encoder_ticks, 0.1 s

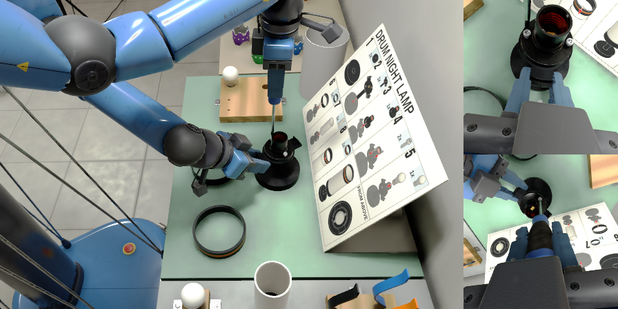R joints -33 46 53 0 -99 -140, 584 119 1060, -1 0 -100, 11 99 0, 30. L joints -34 10 67 -46 -63 81, 550 70 881, 61 36 -71, 51 -86 0, 28. Torso joints 832. Base. Camera 525 -444 1554, -4 62 -78, 100 1 -5
1668,2572,2649,2054,918,455,30,1659,2166,2808,1525,1330,2970,28,832,0,0,2048

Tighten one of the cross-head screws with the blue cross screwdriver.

1670,2569,2628,2059,943,476,20,1660,2167,2806,1526,1330,2970,0,832,0,0,2048
